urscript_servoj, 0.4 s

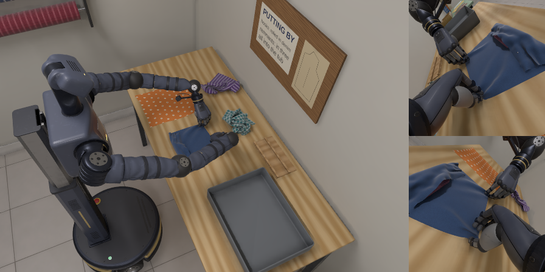R joints 66 8 -73 31 104 -68 -84, 630 -46 15, 0 1 -100, -8 100 1, 22, tips 15 23 124, 21 61 125, 4 59 125, -12 61 121, -28 61 109. L joints 58 24 -62 52 94 -67 -72, 615 135 15, 0 0 -100, -9 100 0, 0, tips 14 -39 125, 22 -48 125, 2 -47 125, -12 -47 122, -28 -49 109. Torso joints 701. Base. Camera 181 -938 1414, 24 56 -79, 92 -38 1
servoj([1.1439, 0.1314, -1.2723, 0.5420, 1.8231, -1.1885, -1.4719]) # right
rq_move(196) # right
set_thumb([0.015, 0.023, 0.124]) # right
set_index([0.021, 0.061, 0.125]) # right
set_middle([0.004, 0.059, 0.125]) # right
set_ring([-0.012, 0.061, 0.121]) # right
set_little([-0.028, 0.061, 0.109]) # right
servoj([1.0044, 0.4228, -1.0888, 0.9140, 1.6470, -1.1663, -1.2498]) # left
rq_move(255) # left
set_thumb([0.014, -0.039, 0.125]) # left
set_index([0.022, -0.048, 0.125]) # left
set_middle([0.002, -0.047, 0.125]) # left
set_ring([-0.012, -0.047, 0.122]) # left
set_little([-0.028, -0.049, 0.109]) # left
set_torso([0.701])
set_base([0.000, 0.000, 0.0000])

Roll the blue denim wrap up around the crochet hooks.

servoj([1.1396, 0.1008, -1.2659, 0.4963, 1.8262, -1.1879, -1.4940]) # right
rq_move(240) # right
set_thumb([0.015, 0.033, 0.124]) # right
set_index([0.021, 0.055, 0.125]) # right
set_middle([0.004, 0.051, 0.125]) # right
set_ring([-0.012, 0.055, 0.121]) # right
set_little([-0.027, 0.053, 0.109]) # right
servoj([1.0024, 0.4135, -1.0877, 0.8926, 1.6509, -1.1667, -1.2650]) # left
rq_move(254) # left
set_thumb([0.020, -0.077, 0.105]) # left
set_index([0.019, -0.029, 0.115]) # left
set_middle([0.005, -0.039, 0.120]) # left
set_base([0.000, 0.000, 0.0005])
